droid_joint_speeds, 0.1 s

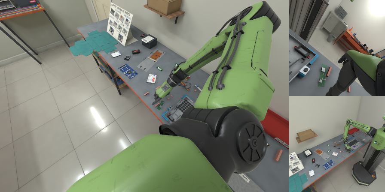R joints -60 117 109 30 30, 332 -297 54, 13 9 -99, -11 99 7, 71, tips 16 -12 123, 15 104 124, 6 44 75, -10 40 66. Torso joints 703. Base. Camera 109 -35 642, 44 -27 -86, -53 -85 0

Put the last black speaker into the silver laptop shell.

[-0.01, 0.05, -0.01, 0.00, 0.03, 0.26, 0.000, 0.000, 0.000, 0.000, 0.000, 0.000, 0.000, 0.000, 0.000, 0.000, 0.000, 0.000, 0.000, 0.273, -0.006, -0.49]
